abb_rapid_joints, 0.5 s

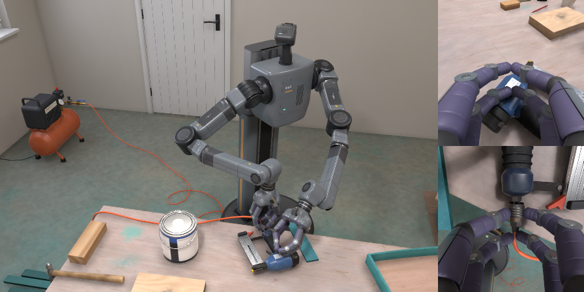R joints -24 60 17 119 -126 92 -59, 442 -409 811, 8 -11 -99, -26 -96 9, 19, tips 23 -9 175, 22 29 177, -22 17 177, -22 -4 172. L joints 69 -21 -104 32 -51 18 -141, 642 -492 873, 27 -81 -52, -95 -31 0, 0, tips 22 8 176, 22 -9 176, -22 -7 172, -22 9 174. Torso joints 622. Camera 1423 -1269 2047, -71 45 -54, 55 84 -1
T_ROB_R: MoveAbsJ [-24.3,59.5,16.8,119.0,-126.4,92.1,-58.6], vmax, fine, tool0;
T_ROB_R: g_MoveTo 18.7;
T_ROB_R: Set_thumb [23.0,-8.9,174.7];
T_ROB_R: Set_index [22.1,29.0,177.2];
T_ROB_R: Set_middle [-22.1,16.8,177.0];
T_ROB_R: Set_ring [-22.1,-4.1,171.8];
T_ROB_L: MoveAbsJ [69.0,-21.3,-104.3,32.4,-50.6,17.7,-141.2], vmax, fine, tool0;
T_ROB_L: g_MoveTo 0.0;
T_ROB_L: Set_thumb [22.1,7.6,175.5];
T_ROB_L: Set_index [22.1,-8.6,175.8];
T_ROB_L: Set_middle [-22.1,-6.7,172.2];
T_ROB_L: Set_ring [-22.1,9.4,174.3];
Set_torso [621.7];

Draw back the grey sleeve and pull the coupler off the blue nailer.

T_ROB_R: MoveAbsJ [-24.1,54.8,18.8,117.7,-125.4,92.8,-49.6], vmax, fine, tool0;
T_ROB_R: g_MoveTo 0.2;
T_ROB_R: Set_thumb [22.0,11.4,164.7];
T_ROB_R: Set_index [22.1,0.4,167.0];
T_ROB_R: Set_middle [-22.1,3.1,171.4];
T_ROB_R: Set_ring [-22.1,-2.9,171.3];
T_ROB_L: MoveAbsJ [67.3,-22.6,-103.7,29.7,-50.1,18.7,-143.7], vmax, fine, tool0;
T_ROB_L: Set_thumb [22.1,5.1,174.5];
T_ROB_L: Set_index [22.1,-4.7,174.1];
T_ROB_L: Set_middle [-22.1,-8.0,173.7];
T_ROB_L: Set_ring [-22.1,7.3,174.3];
Set_torso [620.6];
